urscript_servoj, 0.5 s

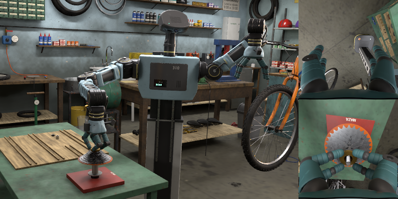R joints 73 39 -74 64 -105 88 161, 584 -296 130, 0 -1 -100, 74 67 0, 15, tips 19 -15 109, 19 16 109, -19 17 109, -19 -17 109. L joints 12 128 10 107 133 -98 110, 352 369 444, 0 0 -100, 0 -100 0, 112, tips 19 66 131, 19 -66 131, -19 -66 131, -19 66 131. Torso joints 720. Base. Camera 1946 -57 595, -98 -2 -17, -3 100 4
servoj([1.2657, 0.6810, -1.2878, 1.1089, -1.8261, 1.5438, 2.8063]) # right
rq_move(221) # right
set_thumb([0.019, -0.015, 0.109]) # right
set_index([0.019, 0.016, 0.109]) # right
set_middle([-0.019, 0.017, 0.109]) # right
set_ring([-0.019, -0.017, 0.109]) # right
servoj([0.2019, 2.2280, 0.1784, 1.8660, 2.3160, -1.7174, 1.9150]) # left
rq_move(0) # left
set_thumb([0.019, 0.066, 0.131]) # left
set_index([0.019, -0.066, 0.131]) # left
set_middle([-0.019, -0.066, 0.131]) # left
set_ring([-0.019, 0.066, 0.131]) # left
set_torso([0.720])
set_base([0.000, 0.000, 0.0000])

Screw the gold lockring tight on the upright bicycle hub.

servoj([1.2650, 0.6809, -1.2862, 1.1081, -1.8252, 1.5428, 2.8091]) # right
rq_move(197) # right
set_thumb([0.019, -0.021, 0.109]) # right
set_index([0.019, 0.021, 0.109]) # right
set_middle([-0.019, 0.021, 0.109]) # right
set_ring([-0.019, -0.022, 0.109]) # right
servoj([0.2048, 2.2274, 0.1774, 1.8675, 2.3159, -1.7183, 1.9157]) # left
set_base([0.000, 0.000, 0.0003])
